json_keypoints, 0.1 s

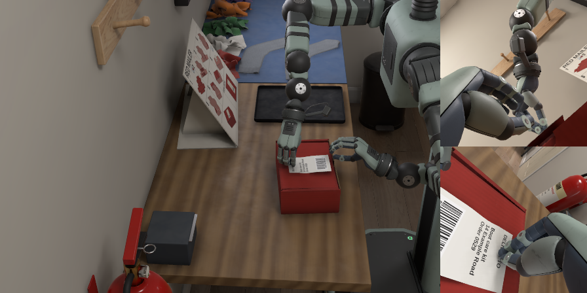R 399 165 92, 1 1 -100, 33 94 1, 0, tips 11 37 103, 18 41 105, 4 40 104, -11 42 102. L 280 160 120, 91 -27 -32, -31 9 -95, 19, tips 13 -23 104, 17 -55 105, 4 -55 105, -11 -56 102. Base. Camera 506 1551 1105, 5 -82 -57, -100 -3 -5
{"right": {"points": [397.5, 164.5, 211.6, 395.5, 155.6, 91.5, 402.0, 174.5, 91.7], "thumb": [11.4, 37.5, 103.3], "index": [17.7, 40.9, 105.1], "middle": [3.5, 39.9, 104.4], "ring": [-10.8, 42.2, 102.3]}, "left": {"points": [170.8, 191.9, 158.8, 273.9, 161.4, 102.1, 285.8, 158.0, 138.7], "thumb": [12.8, -23.5, 104.5], "index": [17.3, -54.8, 105.1], "middle": [3.5, -54.8, 105.0], "ring": [-10.6, -55.6, 101.9]}, "base": [0.0, 0.0, 0.000]}

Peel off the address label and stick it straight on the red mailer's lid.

{"right": {"points": [398.2, 162.3, 217.7, 396.0, 152.0, 97.8, 402.6, 170.9, 97.7], "thumb": [13.7, 49.5, 98.5], "index": [16.8, 33.5, 101.3], "middle": [3.9, 38.2, 103.5], "ring": [-10.8, 42.4, 102.3]}, "left": {"points": [181.4, 240.6, 171.6, 278.2, 202.3, 109.0, 291.7, 197.2, 144.9], "thumb": [12.6, -23.4, 104.5], "middle": [3.5, -54.6, 104.9], "ring": [-10.9, -55.5, 101.9]}, "base": [-0.2, 0.0, 0.000]}
